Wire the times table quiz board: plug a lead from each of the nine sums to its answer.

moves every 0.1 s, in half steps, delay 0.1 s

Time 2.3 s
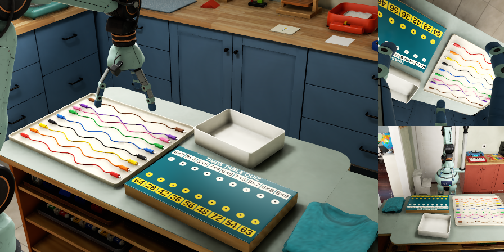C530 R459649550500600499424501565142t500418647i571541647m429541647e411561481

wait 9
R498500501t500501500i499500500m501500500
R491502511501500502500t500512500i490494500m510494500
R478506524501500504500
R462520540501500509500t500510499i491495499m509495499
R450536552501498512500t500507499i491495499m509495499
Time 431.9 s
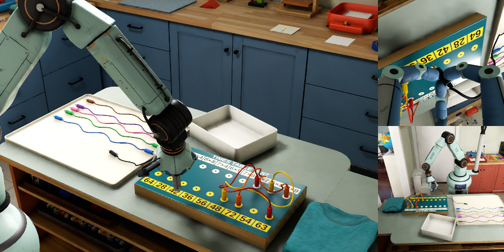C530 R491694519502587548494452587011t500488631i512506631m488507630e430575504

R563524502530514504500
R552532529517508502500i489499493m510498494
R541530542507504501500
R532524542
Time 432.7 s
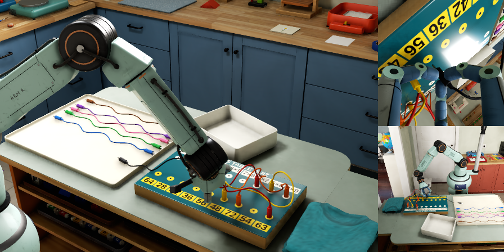C530 R510702526505573568507432573011t500487631i512507631m488507631e447593499

hold
hold
Rt500499500
hold
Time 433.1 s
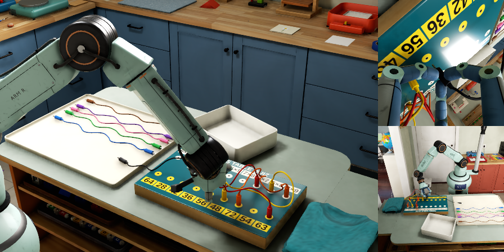C530 R511702527505573568507432573011t500487631i512507631m488507631e447593499

R499504498501500502500
R500508496503500505500t500502499i488498492m512497492
R500510496t500503498i487498491m513497491
R499512498499500503500
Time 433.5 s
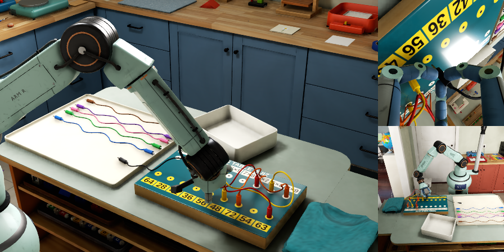C530 R511703526504573568508432573011t500487631i512507631m488507631e448594499

R498510501
R500508500t500501501
R500506500t500500501i486498491
R500506500m512498492
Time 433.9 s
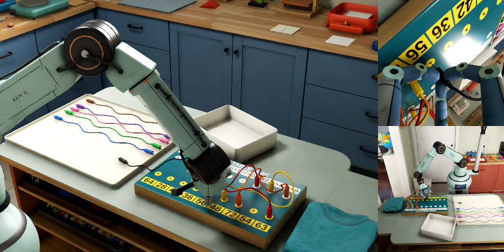C530 R510705526503573568509432573010t500489629i512507631m488507630e449596498

R501504502i488499492
R501504502m511498493
R501504502t500500501
R501504502
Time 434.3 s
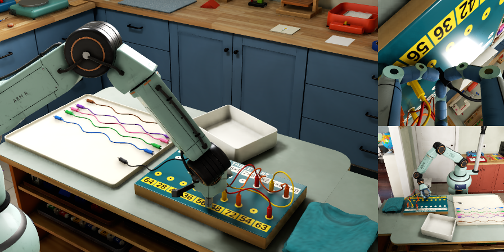C530 R511706526503573568509432573010t500488630i512507631m488507630e449596498

R500504500
R499506498i489499493
Rt500499500
R500504500
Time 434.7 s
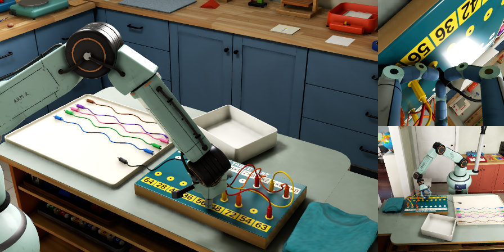C530 R511707526503573568509432573011t500488631i512507631m488507631e450597498

R500504500t500503497i493495495m508495495
R500500500
hold
Ri491497494
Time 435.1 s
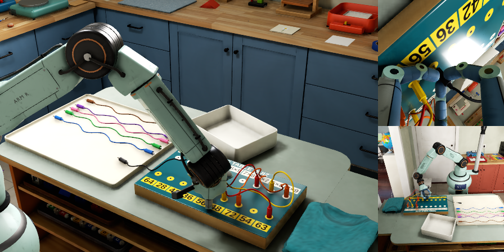C530 R511707526503573568509432573010t500489629i512506630m488506630e450597498

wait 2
Rm508497494
R500500500498502501500m509496494
R500500500493504504500
R500500500486508508500
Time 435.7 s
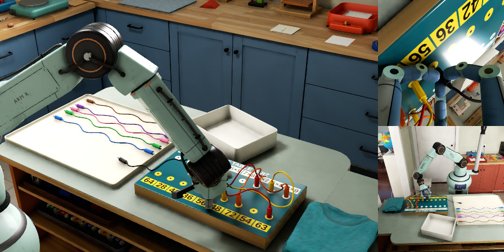C530 R511707526504574568509432573009t500489629i512506630m488506630e450597499

R498500501474516512500
R497500504464520517500t500501500i490497494
R497500504459522517500m509497494
R499500503458526516500t500500501i491498495
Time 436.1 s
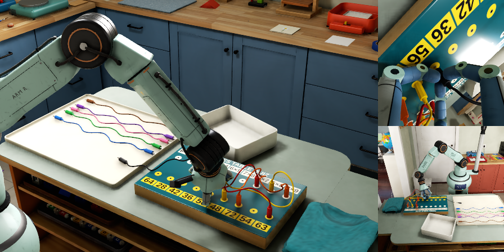C530 R510707526503585553523448582009t500490628i512505630m487506630e447592504

R499502503459528513500i491499495
R500502504460526510500t500499501i491500495m508498495
R500502504459526509500t500500499i493499496m507498496
R499502503463526507500t500499500i494499497
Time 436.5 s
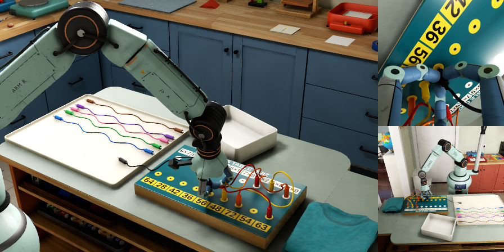C530 R511708526502597524543478587009t500490629i512504630m487506630e443589512

R499502503471522505500m506498497
R500502500480514502500m507498496
R499502498489506501500t500504499i491497495m509496495
Ri490497495m510496495
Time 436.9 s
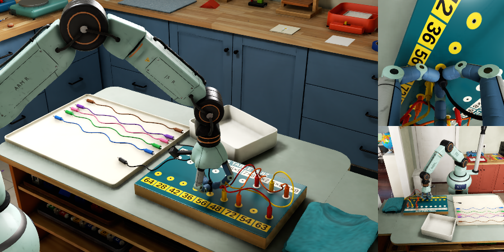C530 R511708526501600501557498582009t500489629i512504630m488506630e442589519

hold
Ri490497495
R500504500t500504498
Rt500505497i488496493m511495493
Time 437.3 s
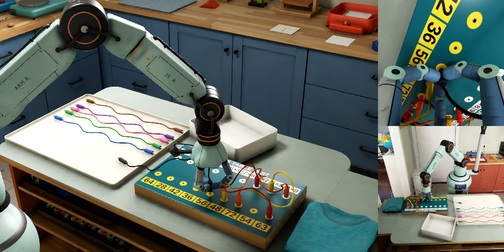C530 R511708526501600500557500582008t500490630i512504631m488506631e442589519

R500506500m512494493
R500508500i487495493
R500510500
R500510500t500505497
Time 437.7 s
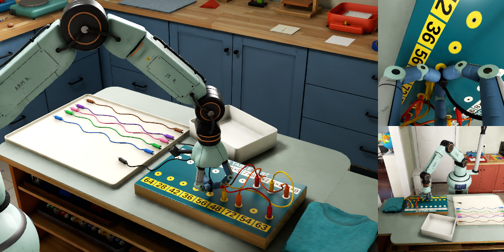C530 R511708526501600500557500582008t500490630i512504631m488506631e442590519

R500508500t500506497i487495492m513494492
hold
R500508500
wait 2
R500504500t500508495i484494489m515493489
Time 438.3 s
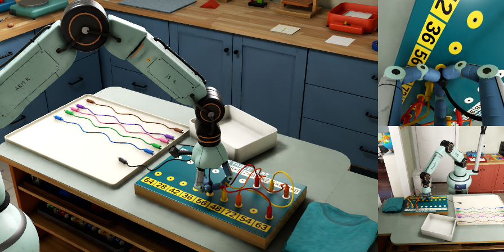C530 R511708526501600500557500582008t500490630i512504632m488505631e442590519

R500502500t500514490i477490481m522489481
R500506500t500516487i475488476m525487476
R500510500t500517487i474488476
R498514501
R498516501
